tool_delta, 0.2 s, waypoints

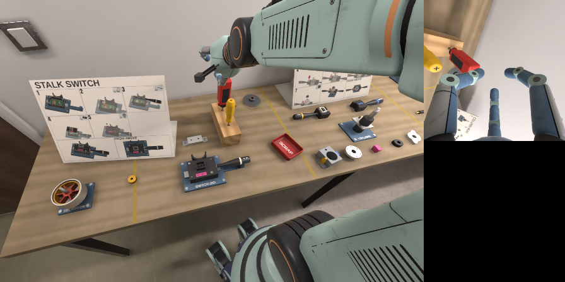R 15 304 507, -24 61 76, -6 -79 61, 43, tips 0 -29 147, 26 15 147, -25 15 147. Base. Head -33 54. Camera 1466, 0 81 59, 100 0 0

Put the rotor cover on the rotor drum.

R437517522515485494499t500501499i500500499m501499500 B500500500 E501500
